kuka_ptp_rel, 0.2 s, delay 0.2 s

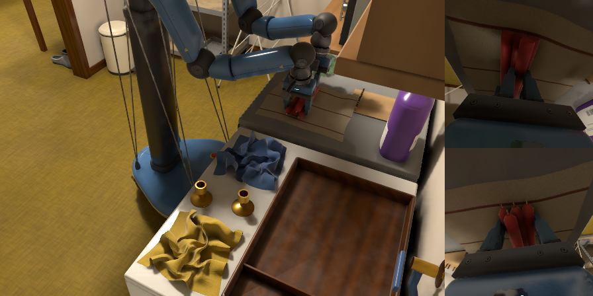R joints -12 17 93 12 -107 -73, 523 -72 869, 0 21 -98, -100 1 0, 62. L joints -17 21 90 15 -106 -69, 534 22 890, 0 -26 -97, 100 -1 0, 20. Torso joints 686. Base. Camera 757 -1108 1610, -33 66 -67, 89 45 0

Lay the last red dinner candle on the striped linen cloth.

R: PTP_REL {A1 0.00, A2 0.06, A3 0.02, A4 -0.01, A5 -0.10, A6 0.00}
R: GRIP(76.9)
L: GRIP(35.1)
